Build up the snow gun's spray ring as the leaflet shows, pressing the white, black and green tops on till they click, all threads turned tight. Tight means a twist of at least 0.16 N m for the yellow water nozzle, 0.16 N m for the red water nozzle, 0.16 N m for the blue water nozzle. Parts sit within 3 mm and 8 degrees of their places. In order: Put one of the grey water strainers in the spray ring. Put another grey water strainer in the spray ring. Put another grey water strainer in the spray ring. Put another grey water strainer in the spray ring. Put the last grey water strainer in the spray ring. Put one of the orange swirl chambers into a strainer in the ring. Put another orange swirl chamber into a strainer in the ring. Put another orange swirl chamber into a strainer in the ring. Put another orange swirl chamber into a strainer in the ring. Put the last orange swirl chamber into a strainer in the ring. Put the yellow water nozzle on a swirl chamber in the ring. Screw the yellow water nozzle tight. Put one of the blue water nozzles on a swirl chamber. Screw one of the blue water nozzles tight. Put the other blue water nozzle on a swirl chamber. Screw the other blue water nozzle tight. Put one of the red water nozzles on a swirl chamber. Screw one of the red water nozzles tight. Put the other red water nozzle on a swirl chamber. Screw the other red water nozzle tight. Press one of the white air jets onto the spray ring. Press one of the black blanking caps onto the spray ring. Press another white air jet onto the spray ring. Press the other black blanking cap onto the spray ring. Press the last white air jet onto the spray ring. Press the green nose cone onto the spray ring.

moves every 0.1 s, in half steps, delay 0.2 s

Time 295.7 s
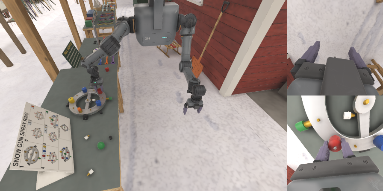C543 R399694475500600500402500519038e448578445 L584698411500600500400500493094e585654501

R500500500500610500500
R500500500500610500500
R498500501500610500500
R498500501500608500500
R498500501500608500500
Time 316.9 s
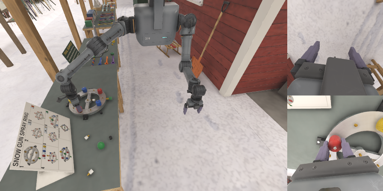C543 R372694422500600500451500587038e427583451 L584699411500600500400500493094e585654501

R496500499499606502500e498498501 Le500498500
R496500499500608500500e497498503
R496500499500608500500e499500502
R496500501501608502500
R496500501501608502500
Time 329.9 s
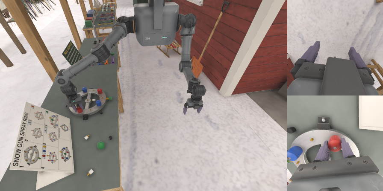C543 R371694422500600500404500473038e431593451 L584699411500600500400500493094e585654501

R498500499498600501500
R498500499498600501500
R498500499500600500500e491482505
R498500499500600500500e492492502
R498500499500600500500e496500501
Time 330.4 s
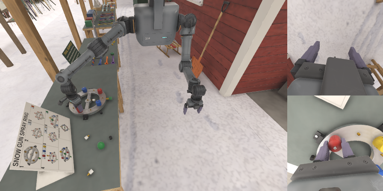C543 R372694422500600500422500563038e428585451 L584698411500600500400500493094e585654501

R498500499501600502500e498498499
R498500499501600502500e500496500
R498500499500600500500e496500501
R496500499500600500500e499502502
R496500501501600502500e502500499
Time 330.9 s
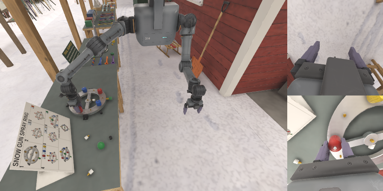C543 R372694422500600500506500600038e427583452 L584698411500600500400500493094e585654501

R496500501501598502500
R498500501500586500500e490488503
R498500501500572500500
R498500501500548500500
R498500501500526500500
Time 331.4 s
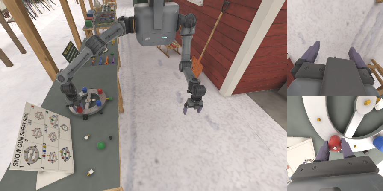C543 R372694422500600500582500557038e426582452 L584698411500600500400500493094e585654501

hold
hold
R499500498500504500516
hold
hold
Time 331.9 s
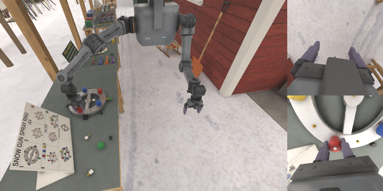C543 R371694422500600500593500537038e425580453 L584699411500600500400500493094e585654501

hold
hold
R500500500500500500500
R501496502
R501476502
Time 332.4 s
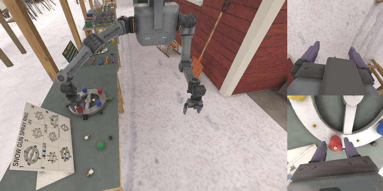C543 R371694422500600500594500535054e424580453 L584698411500600500400500493094e585654501

R501452502
R506430515
R512422534
R520448563
R527480586
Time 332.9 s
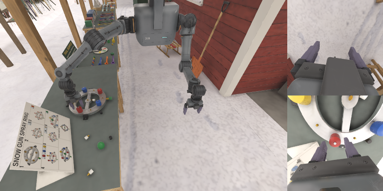C543 R372685424500600499593500536054e428572451 L584698411500600500400500493094e585654501

R531506591
R528518581
R520518561
R514514540
R506510521
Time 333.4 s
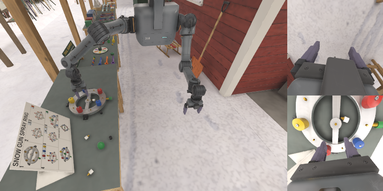C543 R378680444500600499593500536054e437563449 L584699411500600500400500493094e585654501

hold
hold
hold
hold
hold
B505500501
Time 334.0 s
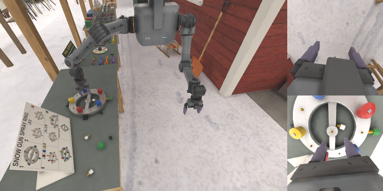C543 R380682450500600500593500536054e437564448 L584698411500600500400500493094e585654501

B513500503
B522500506
R502498493 B530499508
B538499510
B546500512
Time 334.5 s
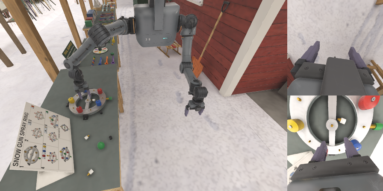C543 R382682442500600500593500537054e438564443 L586699406500600500400500492094e586654497

B552500513
B557500515
B562500516
B565499517
B567499517
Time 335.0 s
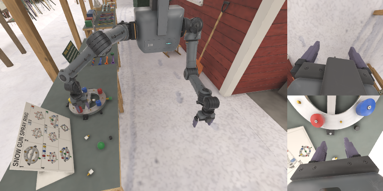C543 R389682407500600500591500542054e445564413 L595699381500600500401500487094e590654474

B568500518
B568500518
B567500517
B564500516
B560500516
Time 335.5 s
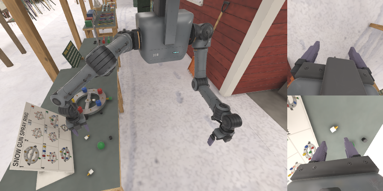C543 R403682356500600500588500548054e460564362 L610698345500600500402500480094e599654435

B556500515
B550499513
B543499511
B536500509
B528500507
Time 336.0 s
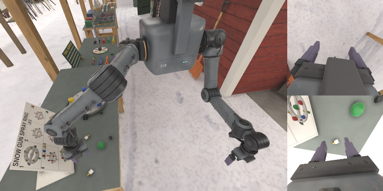C543 R416681319500600500585500553054e472564329 L623698320500600500403500474094e607654409

B519500505
B510500503
hold
hold
hold
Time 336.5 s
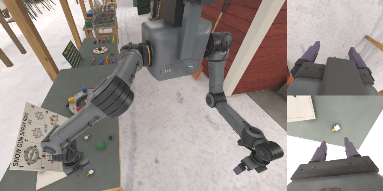C543 R420682309500600500584500554054e476564319 L627698313500600500404500473094e610654402

hold
hold
R499506502503476497482
R497512503508454493500
R497512503510446491500
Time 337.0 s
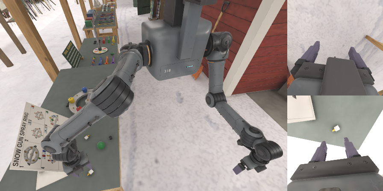C543 R420682309500600500583500556054e476564320 L627698313500600500404500473094e610654402

R497510503507444490500
R497510503507444488500
R497512503507444488500
R497514505506444486500
R497514505504444484500
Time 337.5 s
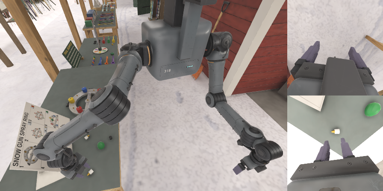C543 R419685310508599511537487592036e472574319 L627698313500600500404500473094e610654402

R495514504504446484500
R497514503503446482500
R499512502501446481500
R497510503501446481500
R497510503500446479500e466516512
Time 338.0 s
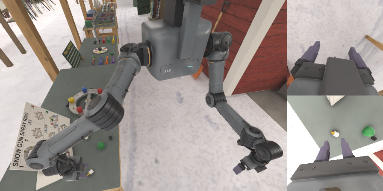C543 R419689311515597520488482598036e467581320 L627698313500600500404500473094e610654402

R499510504500448479500e464508511
R499508502500448477500e458504514
R499508502499448475500e459514518
R497508503497448476500e459514516
R497508505498452478500e463510517
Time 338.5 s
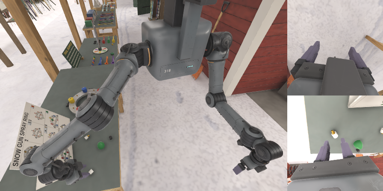C543 R418692312522593531435491575036e455587324 L627699313500600500404500473094e610654402

R498504501498472486500e472502512
R500500500498492494500
hold
hold
R507514504500506500500
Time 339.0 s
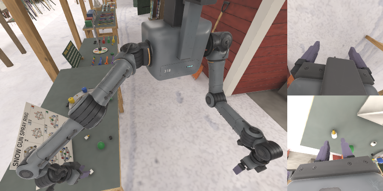C543 R418693313525590535419500558036e449588326 L627698313500600500404500473094e610654402

R514528511500510500500
R509534510500508500500
R503534503
R500532500
R500530500
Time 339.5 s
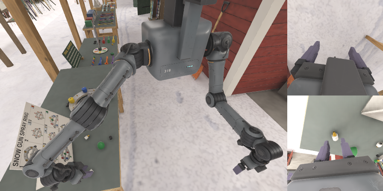C543 R420699314527590533422500562036e449590327 L627698313500600500404500473094e610654402

R498526501
R500520500
R500510500
hold
hold
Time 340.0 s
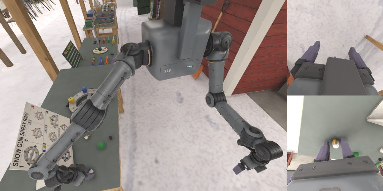C543 R420705314527590533422500562036e447596329 L627699313500600500404500473094e610654402

R500500500501500502464
hold
R499500498500500500500
hold
hold
hold
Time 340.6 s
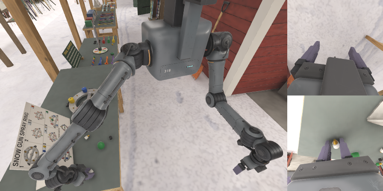C543 R420705314526591533422500562022e447596329 L627698313500600500404500473094e610654402

R501496502
R501476502
R501450504500504500500
R501428516504512501500
R497418538509524504500
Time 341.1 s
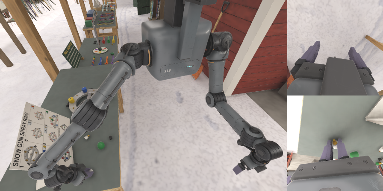C543 R419703314526591533422500562018e448595328 L627699314500600500404500473094e610654402

R495428562514538504500e508432491
R496448578521548506500e490440501
R496468587523552508500
R496482585523554508500
R496492585525554507500
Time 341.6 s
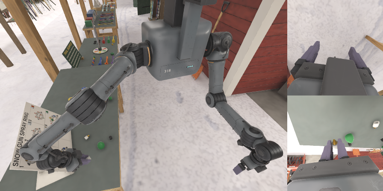C543 R418685327532589533443490581018e451577325 L627699313500600500404500473094e610654402

R493496583527552507500
R493498583528552509500
R495498583529550508500
R496496585529550508500
R493496583531550508500
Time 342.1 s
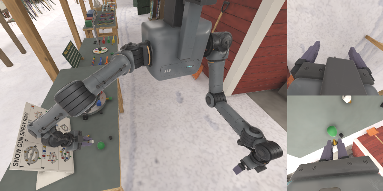C543 R417682350543583535491466594018e443574329 L627698313500600500404500473094e610654402

R493496583532548509500
R493496583534548509500
R495496583534548509500
R495496583536546508500
R493496583538544508500
